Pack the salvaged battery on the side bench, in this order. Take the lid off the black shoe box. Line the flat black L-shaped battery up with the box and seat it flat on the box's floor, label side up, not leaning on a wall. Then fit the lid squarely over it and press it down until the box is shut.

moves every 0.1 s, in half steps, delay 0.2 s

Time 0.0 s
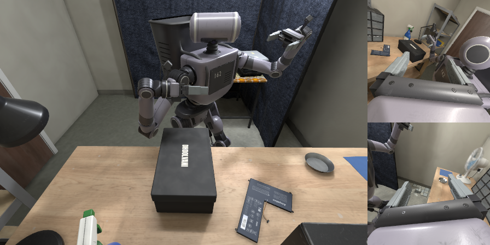C538 R518582401598513515519460410094e452642417 L609556464418507443443474578094e654614533

hold
R500494500 L500494500
R500482500e500482500 L500482500e500482500
R500466500e501466501 L500466500e500466500
R500454500e499454499 L500452500e500454500
R500450500e497452494 L500450500e501452496
R500452500e498454496 L500454500e500456497
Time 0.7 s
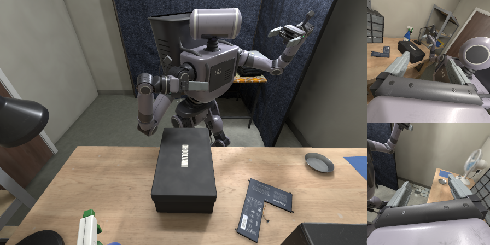C538 R517576401598513515519460410094e452638416 L609551464418507443443474578094e654610532

R500458500e500458500 L500458500e500458500
R500460500e501460501 L500460500e500460503
R500468500e503468506 L500468500e499466504
R500482500e503480508 L500482500e499480504
L500496500
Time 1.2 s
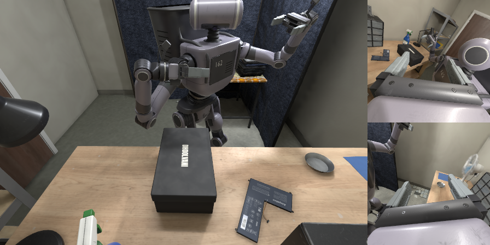C538 R517564401598513515519460410094e452626415 L609539464418507443443474578094e654598532

hold
hold
hold
R493510493511502499460
R482522484523506499460
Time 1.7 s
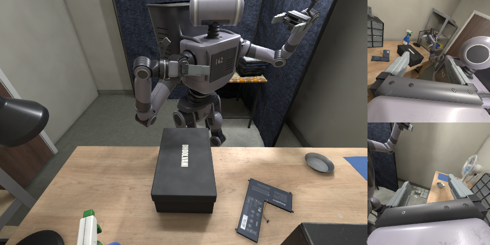C538 R518563401598513515519460410094e452623417 L609538464418507443443474578094e654595533

R469536472537508498460
R459548462547510496500
R451558458551512498460
R445562456552512496460
R441562455552510496460
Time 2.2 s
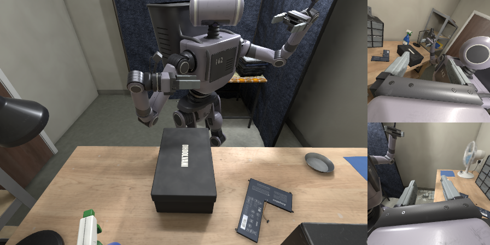C538 R510572395599506511512489401054e453630424 L609538464418507443443474578094e654595533

R440564453552508496460
R437566454552508496486
R436566455552508496500
R434568456552506496500
R434568456552506496500
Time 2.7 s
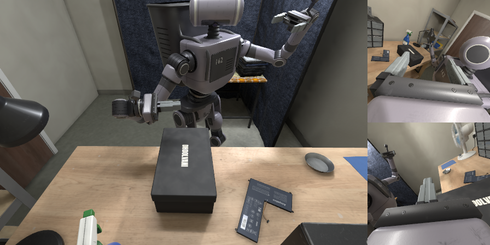C538 R493590382600498504505537407000e451635436 L609538464418507443443474578094e654595533

R437570456554504497500e458472513
R438572458554504497500e456464506
R441574458552504499500
R447576457552502499500e475464477
R455580457552500499500e476460467
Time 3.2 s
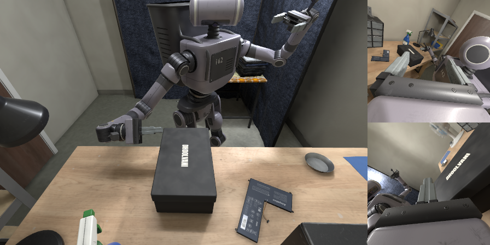C538 R475609370600493498504577437000e442630439 L609537464418507443443474578094e654595533

R463584458552500502500
R477584463554498503500
R491578468551496503500
R500562479541496505500
R507540490530498506500
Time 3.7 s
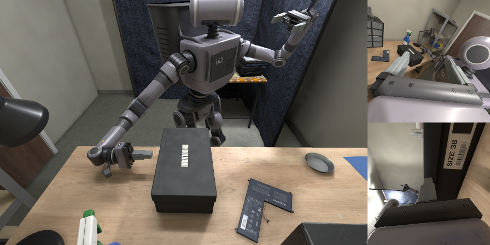C538 R466631360600494496505598482000e439620429 L609537464418507443443474578094e654595533

R507520495
R503506500504500501500
R500502500
hold
hold
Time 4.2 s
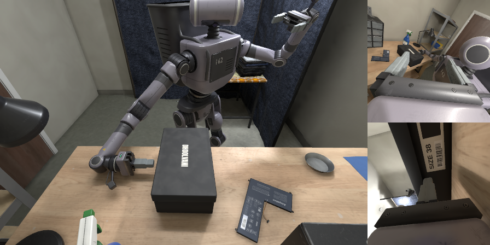C538 R467638357600497497503600500000e443618421 L609537464418507443443474578094e654595533

R508498500
R516498501
R524498500
R531496498
R528496499
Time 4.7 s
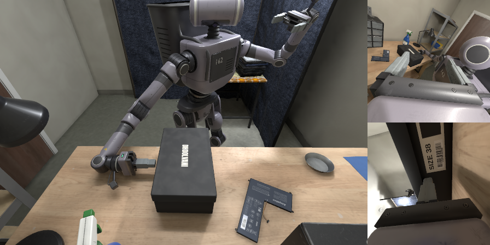C538 R469638357600497497503600500000e443619422 L609538464418507443443474578094e654595533

R523498499
R520500499
R517500499
R511500499
R508496500
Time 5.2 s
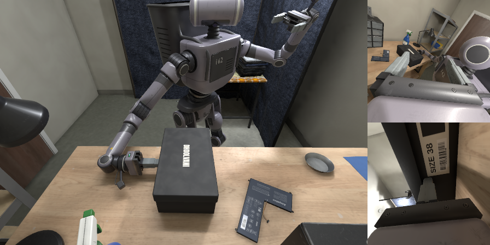C538 R476637357600497497503600500000e443622425 L609537464418507443443474578094e654595532

R506472500
R503450500
R500462500
R499484501
hold
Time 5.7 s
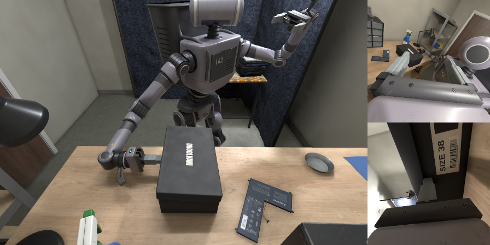C538 R478631357600498497502600500000e441622428 L609537464418507443443474578094e654595532

hold
R500508500
R499516499
R494520500
R489518501499500501540
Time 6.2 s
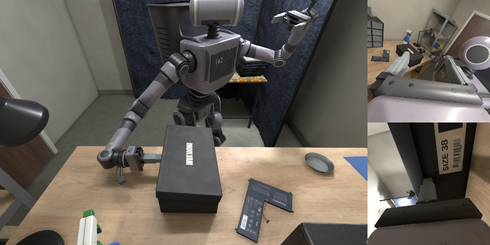C538 R478631357600497497503600500000e441622428 L609537464418507443443474578094e654595533

R486504501499500504540
R487488499500500508540
R497476500501500514540
R504472501499500516540
R510478501501500511529
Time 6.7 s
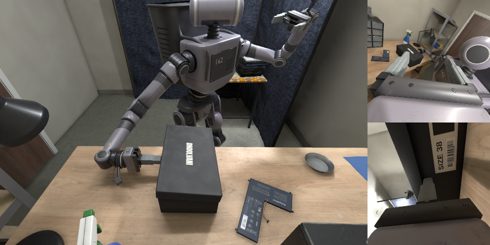C538 R475632357600502497498600500012e440620427 L609537464418507443443474578094e654595533

R513490498
R513496498
R508500500
R506500500
hold
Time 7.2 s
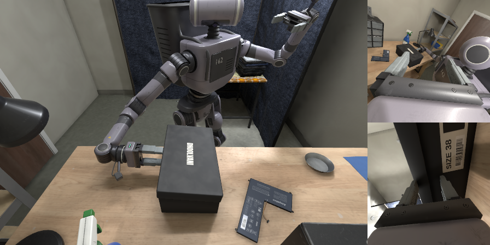C538 R478628357600509497491600500056e437618429 L609537464418507443443474578094e654595533

hold
R500500500500500500475
hold
hold
hold
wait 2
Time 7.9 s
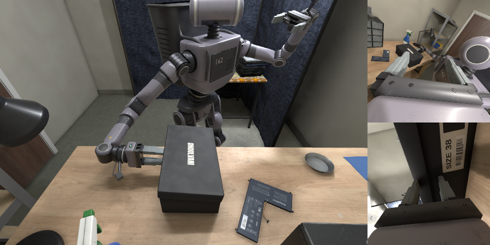C538 R478628357600508497492600500049e437619429 L609537464418507443443474578094e654595533

hold
R500492500
R500484500
R500472500
R500464500
R500460500
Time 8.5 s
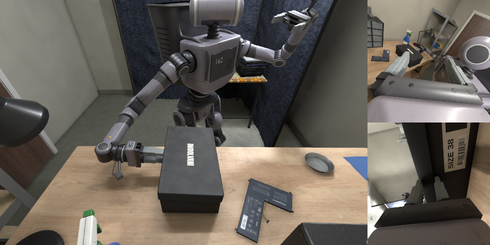C538 R478626357600508497492600500031e437618430 L609537464418507443443474578094e654595533

R500460500
R500470500
R500480500
R500488500
hold
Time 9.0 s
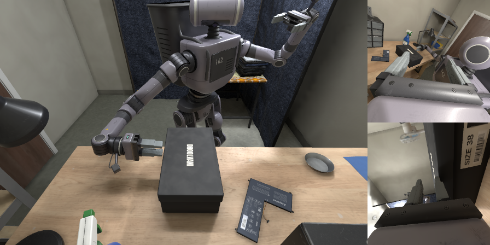C538 R478617357600509497491600500031e435616430 L609537464418507443443474578094e654595533

hold
hold
R494506500500500500525
R489512501
R490524499
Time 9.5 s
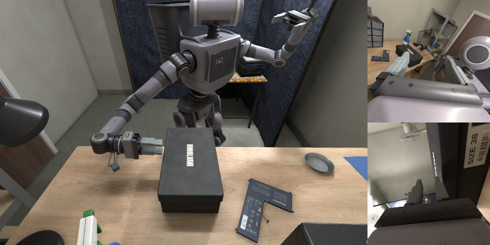C538 R478615357600508497492600500031e435615430 L609537464418507443443474578094e654595533

R494536500
R497544500
R500546500
R504534501500498500500
R508522500
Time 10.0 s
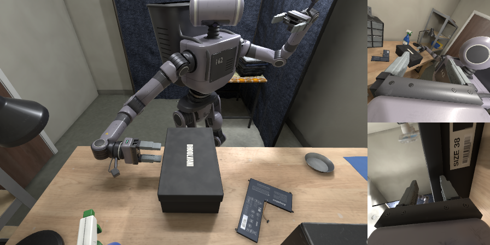C538 R476624357600508497492600500056e436617429 L609537464418507443443474578094e654595533

R511510499
R514504499
R511500499
R508500500
hold
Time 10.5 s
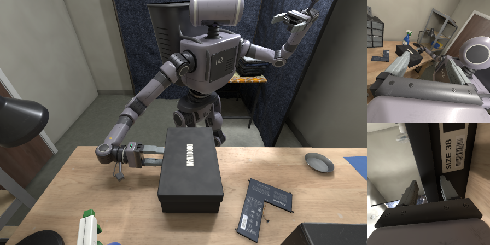C538 R479628357600508498492600500056e437618429 L609537464418507443443474578094e654595533

hold
hold
R500500500500500500475
hold
hold
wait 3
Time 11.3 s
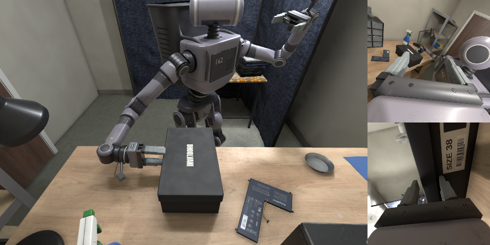C538 R480628357600508498492600500036e437619429 L609537464418507443443474578094e654595533

R500494500e504504501
R500488500500500500495
R500478500
R500468500
R500460500
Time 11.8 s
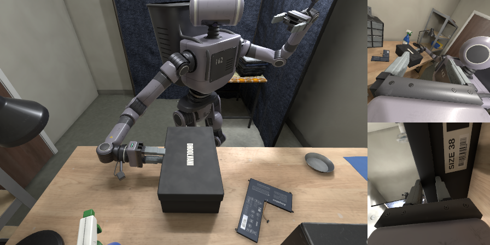C538 R480627357600509498491600500035e438619429 L609537464418507443443474578094e654595533

R500458500
R500464500
R500474500
R500484500
hold
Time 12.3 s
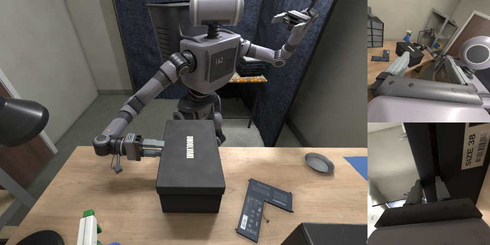C538 R480617357600509498491600500035e436616429 L609537464418507443443474578094e654595533

hold
hold
R489502506500508497500
R474502514498518496500
R453502528498528493500
R435500539497534492500
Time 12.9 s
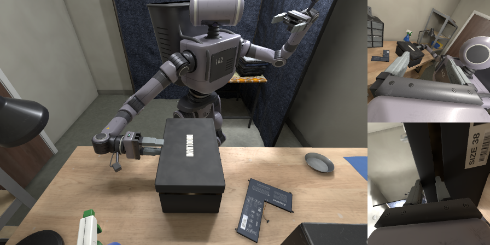C538 R479615357600508496492600500035e435617431 L609538464418507443443474578094e654595533

R424498548498536490500
R419496551500534492500
R416494554500534492500
R415494555500534492500
R416498556500534494500
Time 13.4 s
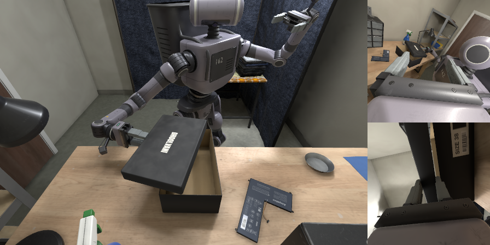C538 R461616368594501465499600500035e434624455 L609537464418507443443474578094e654595533

R415500555501534496500
R415504555503534494500e520504567
R415510558504536496500e523504564
R415516558504538498500e526502561
R415524558504538501500
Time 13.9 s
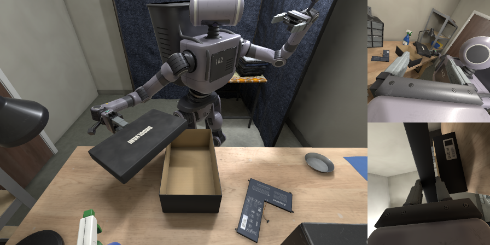C538 R437615384577497437504600501035e437625477 L609537464418507443443474578094e654595533

R419534553504536501500
R420544552506536503500
R423556549506538505500
R429566546506538508500
R442570534505532510500
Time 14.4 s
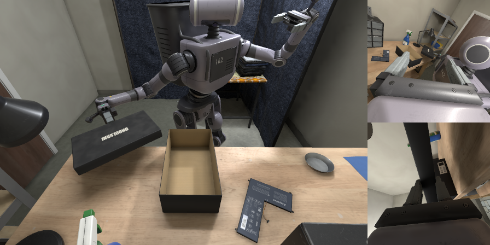C538 R415623399551501414505600504035e444625491 L609537464418507443443474578094e654595533

R454572521505528510500
R472558510503518508500
R489538503502510504500e514516491
R497518500e508512491
hold
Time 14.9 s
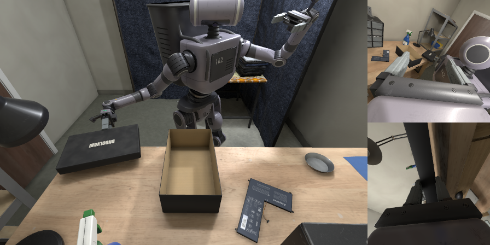C538 R400641407524508403498600508035e450629494 L609537464418507443443474578094e654595533

hold
hold
hold
R501506499
R501516499
R501524499
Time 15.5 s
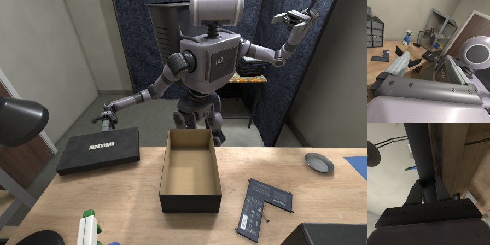C538 R400644407523509403498600509035e452630493 L609537464418507443443474578094e654595533

R500526497
R500522497
R500514500500500500521
hold
hold
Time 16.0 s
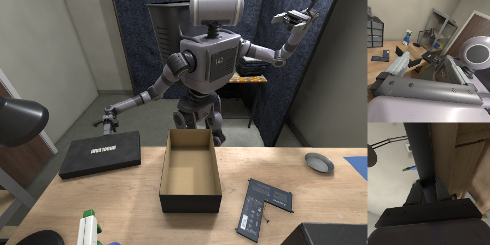C538 R400649407523509403498600508035e452632491 L609537464418507443443474578094e654595533

hold
hold
hold
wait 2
R498500511
R497500521501498501538
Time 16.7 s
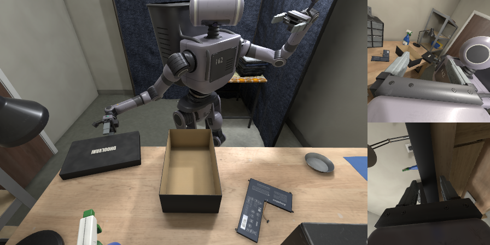C538 R400650407523509403498600508056e452632491 L609537464418507443443474578094e654595533

R503492532507488501500
R515480540514476499500
R529464542520464499500
R540448539523454499500
R555434526520448496500
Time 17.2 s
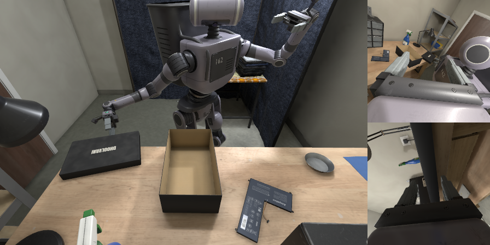C538 R402647415534516407496599515076e449627495 L609537464418507443443474578094e654595533

R568426508515448495500
R581424485508452494500e470472489
R589426465501456493500e476488478
R592434449497462492500e480500468
R595442440494466492500e489524452
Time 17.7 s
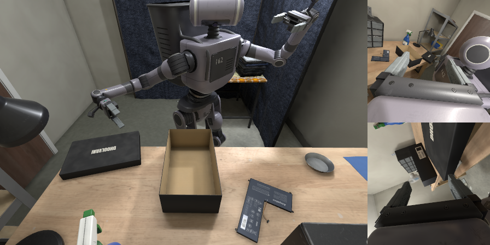C538 R420628417572525435490596525094e439614497 L609538464418507443443474578094e654595533

R595450435491470492500e493534442
R593454430490472493500e490528440
R594458429487474494500
R593462430486478495500
R594464429484478494500
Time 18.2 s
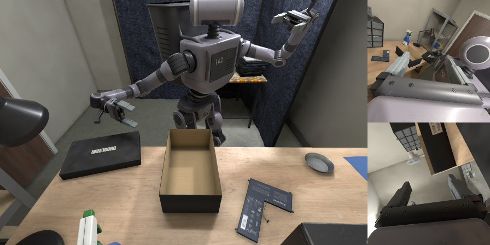C538 R446613399590516459489598515094e435619484 L609538464418507443443474578094e654595533

R593466428481478494500
R593468428478480494500
R596470427477482495500
R597474429474482496500e507502409
R599476430470480497500e512496403
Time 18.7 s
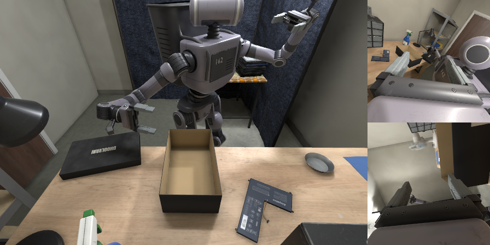C538 R472604380597506477493600496094e433623462 L609537464418507443443474578094e654595533

R599480433463482499500e521496403
R602484436459484501500
R603492440455484505500
R608498444452486511500
R611506446451490515500
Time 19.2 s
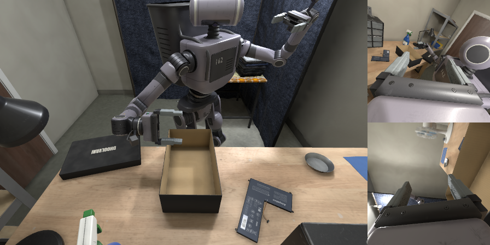C538 R499598362600501494497593464094e437623436 L609538464418507443443474578094e654595533

R612516451454494518500
R614526452456496522500
R611534455459498525500
R611540458463500526500
R610544459467502527500
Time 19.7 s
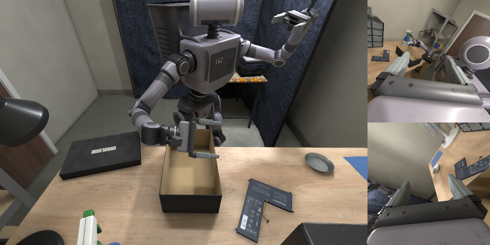C538 R530601348599517500488569428094e447615414 L609537464418507443443474578094e654595533

R609550461470504530500e573494450
R609554464475504531500
R609560466478504534500
R606564467478504536500
R600572470478504542500
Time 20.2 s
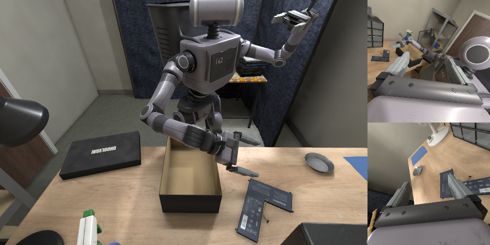C538 R559614338591541491472542413094e464611399 L609537464418507443443474578094e654595533

R592580473480506546500
R570584477484508550500
R546580482488508552500
R519562488492506544500
R504544493495506533500
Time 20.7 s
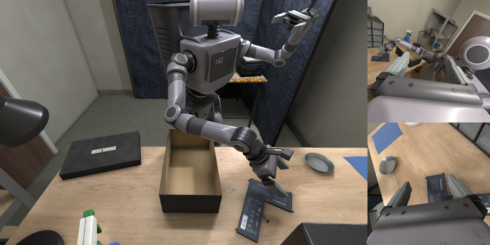C538 R582634330566572478457512411094e491607391 L609538464418507443443474578094e654595532

R497524497497504519500
hold
hold
hold
hold
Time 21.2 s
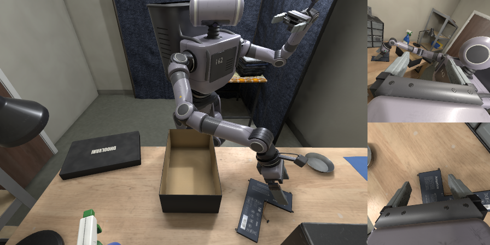C538 R583642329549583474453500412094e502604391 L609537464418507443443474578094e654595533

R500512500
R500526500
R500540500
R503546500500502500500
R503542500
R500532500
